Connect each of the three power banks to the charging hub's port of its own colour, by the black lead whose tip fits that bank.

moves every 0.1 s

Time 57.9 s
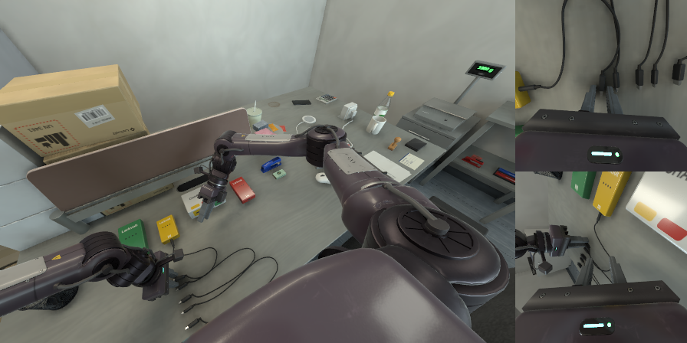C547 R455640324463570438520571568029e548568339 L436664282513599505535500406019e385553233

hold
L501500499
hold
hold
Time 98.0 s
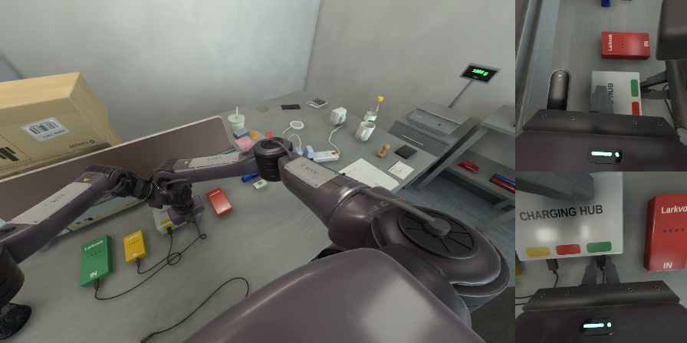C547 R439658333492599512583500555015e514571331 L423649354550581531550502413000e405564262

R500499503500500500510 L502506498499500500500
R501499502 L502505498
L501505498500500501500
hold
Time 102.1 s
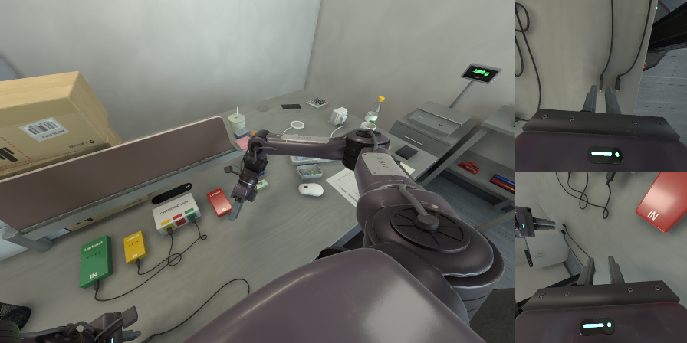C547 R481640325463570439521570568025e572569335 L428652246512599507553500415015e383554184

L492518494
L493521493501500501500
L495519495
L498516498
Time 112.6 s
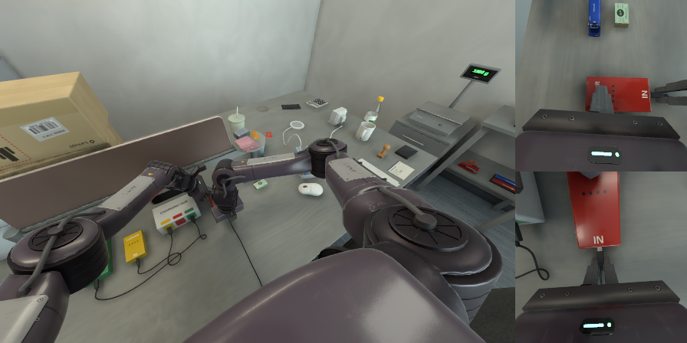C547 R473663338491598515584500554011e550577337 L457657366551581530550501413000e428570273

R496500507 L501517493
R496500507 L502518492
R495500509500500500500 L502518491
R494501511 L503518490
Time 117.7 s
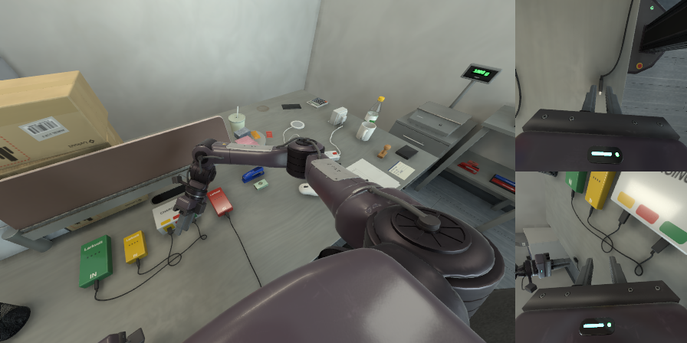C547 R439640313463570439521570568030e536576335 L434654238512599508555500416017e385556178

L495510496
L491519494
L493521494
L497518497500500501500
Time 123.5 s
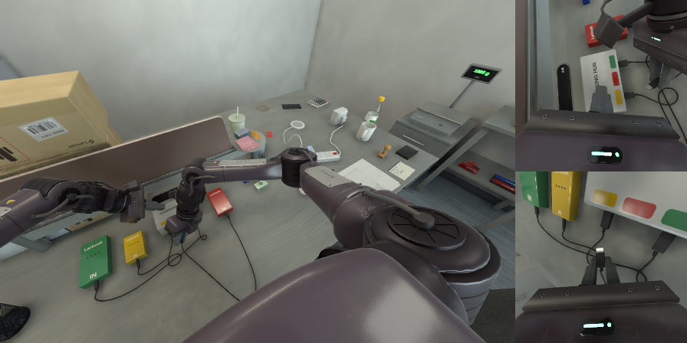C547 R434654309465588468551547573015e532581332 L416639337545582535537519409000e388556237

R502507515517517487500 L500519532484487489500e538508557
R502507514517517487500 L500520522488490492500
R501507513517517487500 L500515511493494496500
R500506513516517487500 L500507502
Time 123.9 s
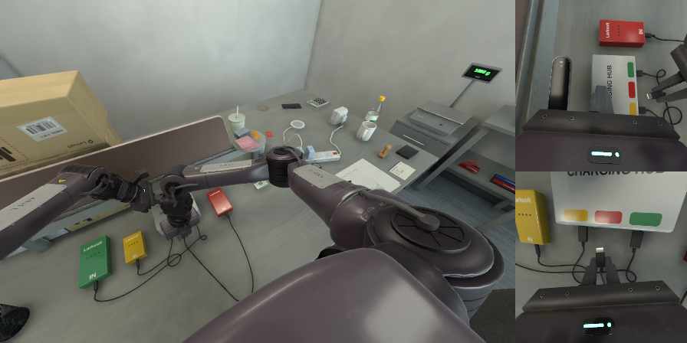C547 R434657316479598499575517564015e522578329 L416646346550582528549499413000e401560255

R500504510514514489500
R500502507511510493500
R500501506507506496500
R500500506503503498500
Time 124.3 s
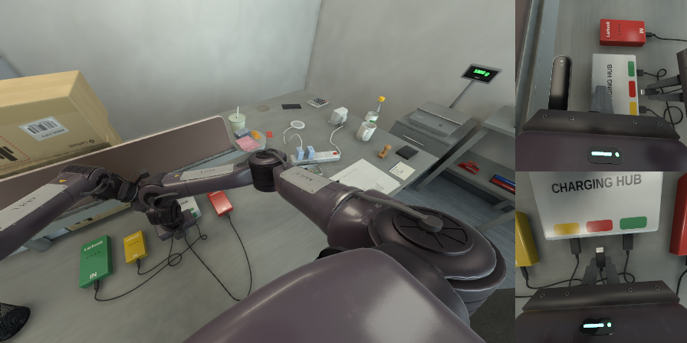C547 R434658320490598515584500554015e512577325 L416646346550582528549500413000e401560256

R500500504
hold
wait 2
L501499499
hold
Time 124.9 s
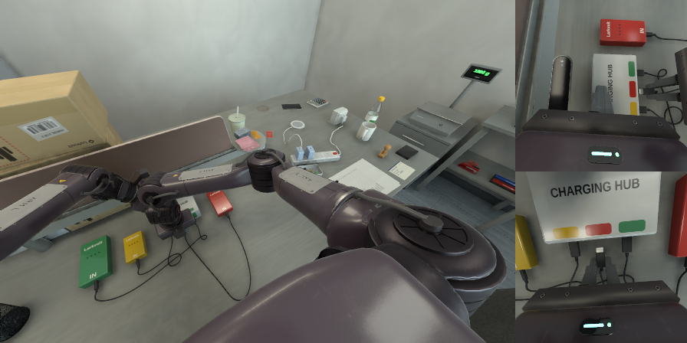C547 R434659320490598515584500554015e511576325 L416646346549582528549500413000e401560255

hold
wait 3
L502499497
hold
hold
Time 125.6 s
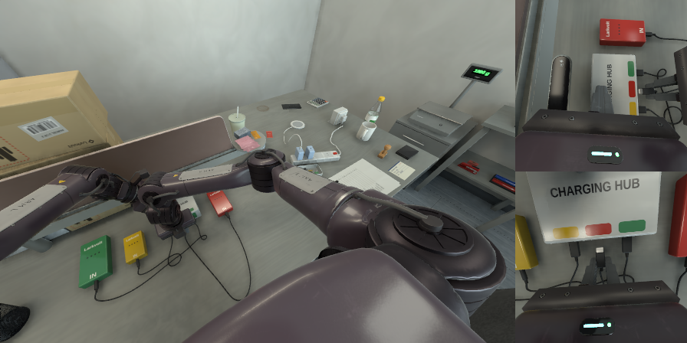C547 R434659320490598515584500554015e511576325 L416647345549582528549500413000e401560255

hold
R500499502 L501503499500499499500
R499499505 L500508499
R498499505499500500500 L500510498
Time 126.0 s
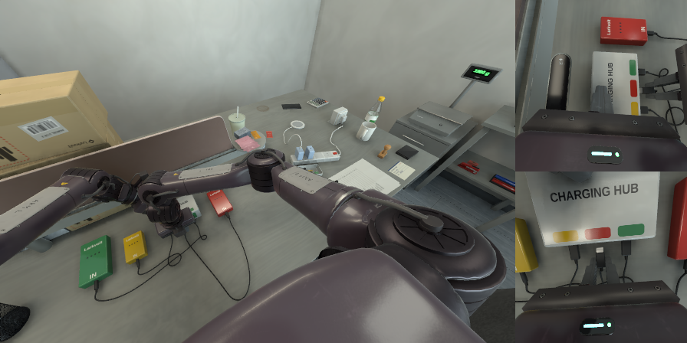C547 R433659322490598515584500554015e511576325 L416649346550582529550500413000e401561255

R499499502 L501509498
R500499501 L501512497
L501515497
L501516497
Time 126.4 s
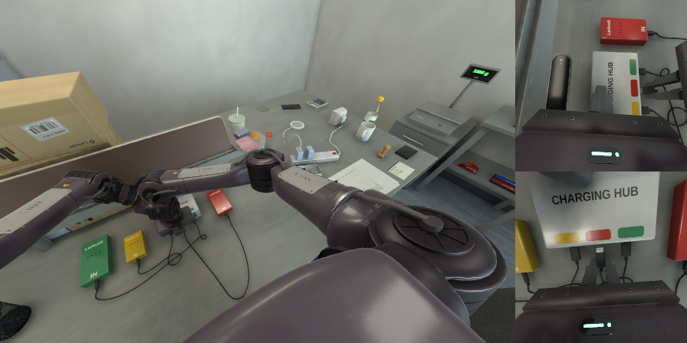C547 R432659323490598514584500554015e509576326 L415649347551581530550501413000e401563257

hold
hold
hold
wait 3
R499500502
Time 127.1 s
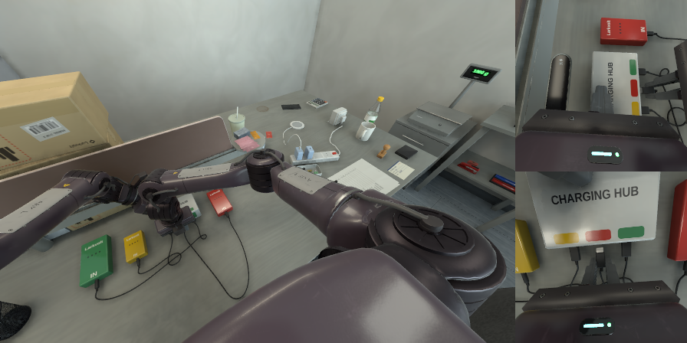C547 R432659324490599514584500554015e509576326 L415649347551581530550500413000e402563258

hold
hold
hold
R500500504
R499500506501500500500
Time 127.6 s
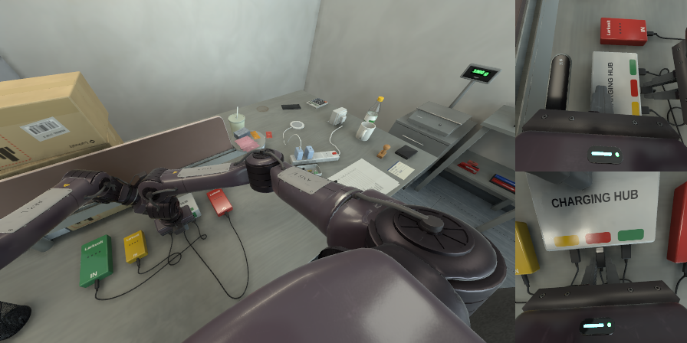C547 R431659325490598515584500554015e509576326 L415649347551581530550500413000e402563258

R498500507
R497500506
R496500507e496495499 L502517496
R495500508
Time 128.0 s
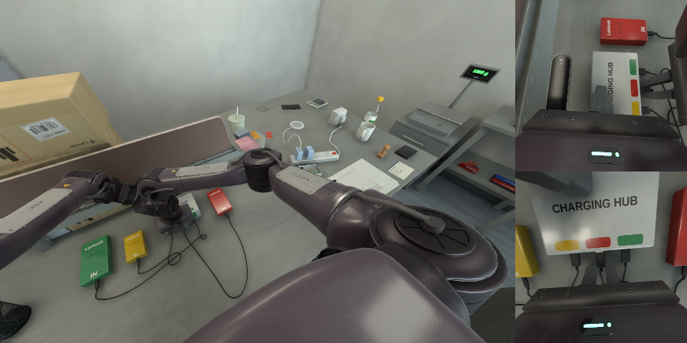C547 R430659326491599514584500554015e507575325 L415649347551581530550501413000e401563258

R494500510 L503517495
R494500511
R493500513 L503517494
R492500515 L504517494
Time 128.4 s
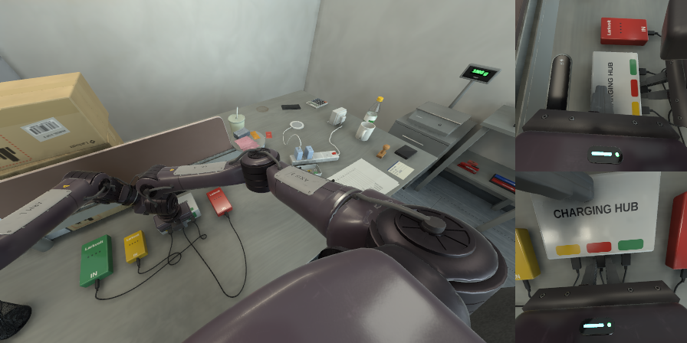C547 R429659327492599513584500555015e506574325 L414649347550581531550502413000e401563258

R494500512
L504517494497500500500
hold
hold
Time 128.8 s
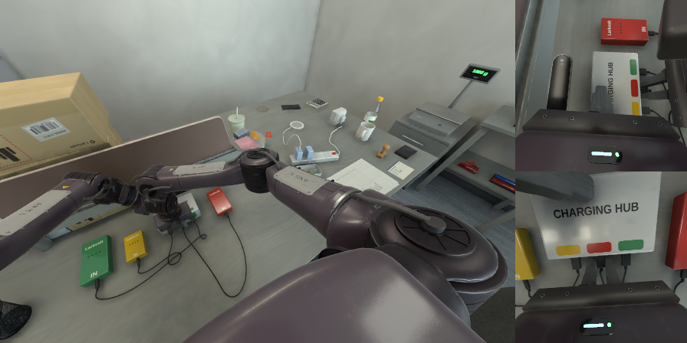C547 R429659328492599513584500555015e505574325 L414649348550580532550502414000e400564257

R497500506501500501500 L503511496498500500500
R500500502500500500510 L502506498500500500500
R500500501 L502505498
R500500501
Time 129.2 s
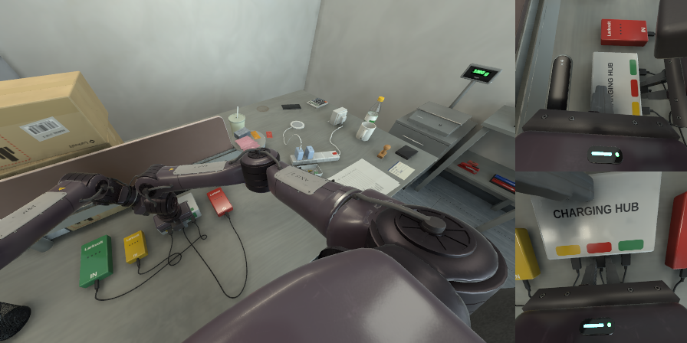C547 R430659326493599513584499555015e507574324 L415649346551580532550503414000e400563255

hold
hold
hold
R502497499 L501503498500500501514
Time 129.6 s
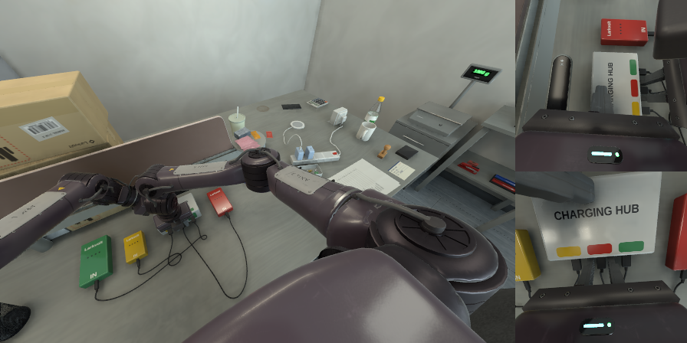C547 R430659326492599513584499555025e507574324 L416649346551580532550503413000e400563254

R503487497 L499493497
R505475494500500500510e502485507 L496480494499500501536
R508465488e502473510 L497466490
R510461484500500500520e502466510 L501461485500500500540
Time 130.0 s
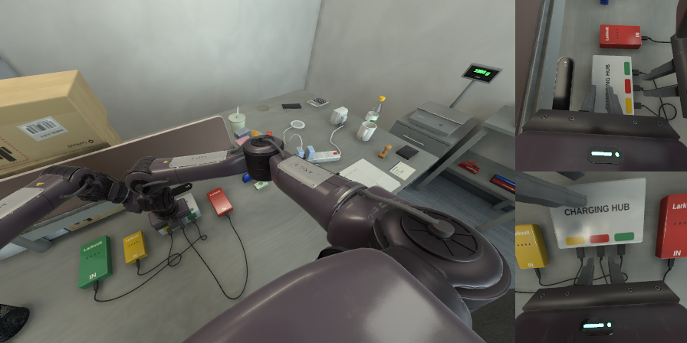C547 R433647322492599513584500555033e509568326 L414639342550580531550502413026e396558249

R511469485e500468507 L504468486
R509480488e501479504 L505479490
R505491494e500491501 L505491495
R502498499e500498500 L503497499
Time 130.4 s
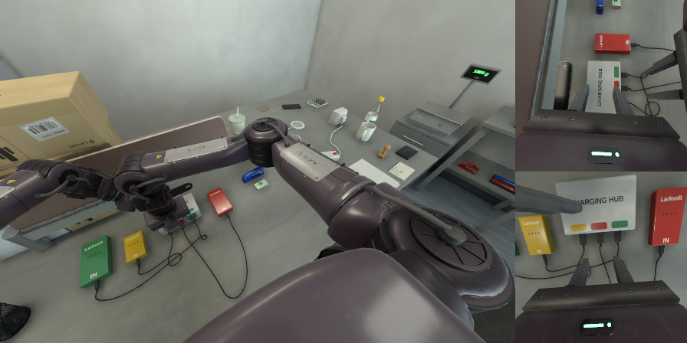C547 R435639319492599513584500555045e510558329 L415632339551580531550502413044e391554244

Re498500499
hold
hold
hold
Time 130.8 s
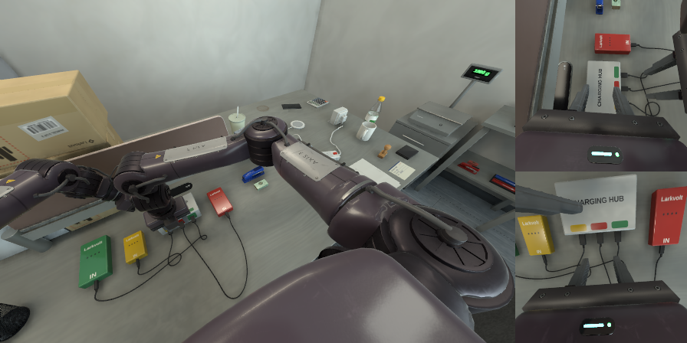C547 R435639319492599513584500555045e510557329 L416631339551580531550502413044e391553243

hold
R502500499
R503499498 L501501500
hold
hold
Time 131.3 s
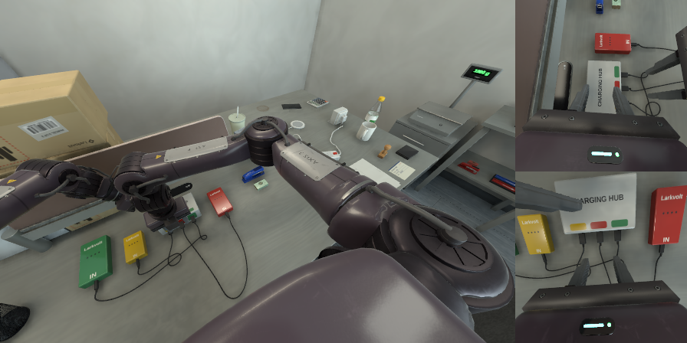C547 R436639318492599513584500555045e510557329 L416632339551580531550502413044e391554244

R501500500
hold
hold
hold
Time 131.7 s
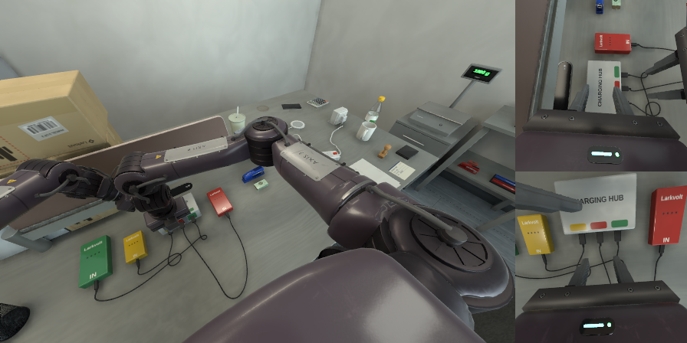C547 R436639318492599513584500555045e510557329 L416632339551580531550502413044e391554244

L502499499
hold
hold
hold
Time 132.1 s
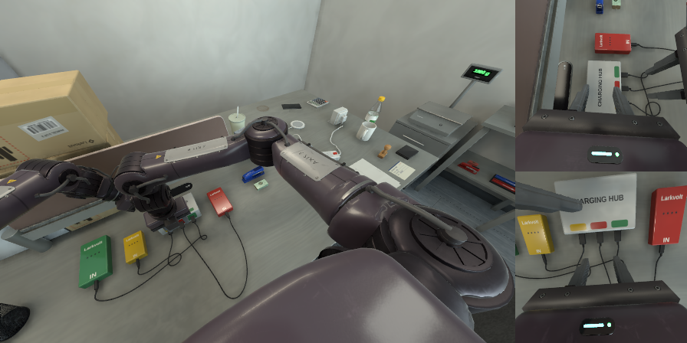C547 R436639318492599513584500555045e510557329 L416631339551580531550502413044e391554244

done
